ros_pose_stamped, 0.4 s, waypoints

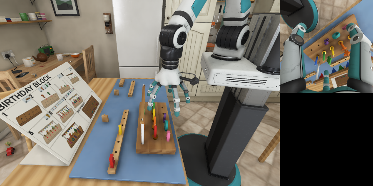R 336 345 158, 0 0 -100, 97 23 0, 158, tips 0 -90 147, 86 -28 146, 52 72 147, -53 73 147, -86 -28 146. Base. Camera 311 825 473, 25 -83 -51, -96 -27 -2
pose: {position: {x: 0.3356, y: 0.3450, z: 0.1581}, orientation: {x: 0.622, y: 0.783, z: -0.002, w: 0.002}}
gripper: {position: 0.1581}
thumb: {thumb_x: 0.0000, thumb_y: -0.0899, thumb_z: 0.1469}
index: {index_x: 0.0856, index_y: -0.0277, index_z: 0.1461}
middle: {middle_x: 0.0523, middle_y: 0.0724, middle_z: 0.1468}
ring: {ring_x: -0.0529, ring_y: 0.0726, ring_z: 0.1469}
little: {little_x: -0.0857, little_y: -0.0281, little_z: 0.1461}
base: {forward: 0.0000, left: 0.0000, turn_left: 0.000}

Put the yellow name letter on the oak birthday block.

pose: {position: {x: 0.3449, y: 0.3622, z: 0.1761}, orientation: {x: 0.622, y: 0.783, z: -0.001, w: 0.001}}
gripper: {position: 0.1347}
thumb: {thumb_x: 0.0000, thumb_y: -0.0744, thumb_z: 0.1467}
index: {index_x: 0.0697, index_y: -0.0227, index_z: 0.1466}
middle: {middle_x: 0.0434, middle_y: 0.0595, middle_z: 0.1466}
ring: {ring_x: -0.0438, ring_y: 0.0604, ring_z: 0.1467}
little: {little_x: -0.0697, little_y: -0.0230, little_z: 0.1466}
